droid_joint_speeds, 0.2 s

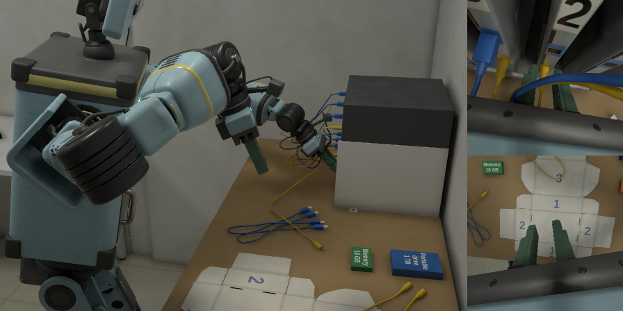R joints 145 68 -104 130 99 -90 61, 375 -299 1217, 38 -1 -92, -1 -100 1, 22. L joints 88 45 -94 76 63 -32 28, 669 295 940, 67 -20 -72, -30 -96 0, 22. Torso joints 500. Base. Camera 280 -1239 1632, 4 92 -39, 100 -5 -2

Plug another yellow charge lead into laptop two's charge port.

[0.00, 0.00, 0.00, 0.00, 0.00, 0.00, 0.00, 0.80, 0.00, 0.00, 0.00, 0.00, 0.00, 0.00, 0.00, 0.79, 0.000, 0.000, 0.000, 0.00]
